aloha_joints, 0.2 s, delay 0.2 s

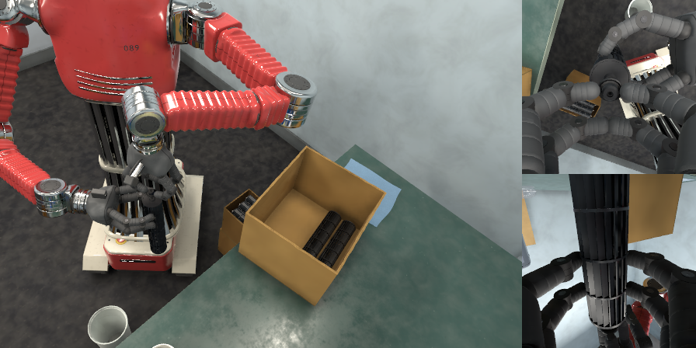R joints 37 18 -52 95 110 -35 -161, 477 149 153, 9 100 0, -100 9 0, 37, tips 18 -31 146, 18 23 146, -18 23 146, -18 -30 146. L joints 96 41 -81 112 -86 99 -39, 465 160 226, 1 1 -100, -34 -94 -1, 17, tips 18 17 131, 18 -16 131, -18 -6 129, -18 6 129. Torso joints 383. Camera 991 291 959, -62 12 -77, 3 99 14
[1.681, 0.720, -1.415, 1.956, -1.504, 1.730, -0.679, 0.13, 0.018, 0.017, 0.131, 0.018, -0.016, 0.131, -0.018, -0.006, 0.129, -0.018, 0.006, 0.129, 0.643, 0.316, -0.901, 1.656, 1.921, -0.613, -2.805, 0.30, 0.018, -0.031, 0.146, 0.018, 0.023, 0.146, -0.018, 0.023, 0.146, -0.018, -0.030, 0.146, 0.383]

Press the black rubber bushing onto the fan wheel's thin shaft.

[1.666, 0.720, -1.423, 1.954, -1.521, 1.718, -0.684, 0.01, 0.018, 0.012, 0.129, 0.018, -0.009, 0.128, -0.018, -0.003, 0.128, -0.018, 0.002, 0.128, 0.643, 0.316, -0.901, 1.656, 1.921, -0.613, -2.805, 0.18, 0.018, 0.002, 0.133, 0.018, -0.017, 0.124, -0.017, -0.018, 0.124, -0.017, 0.012, 0.127, 0.383]
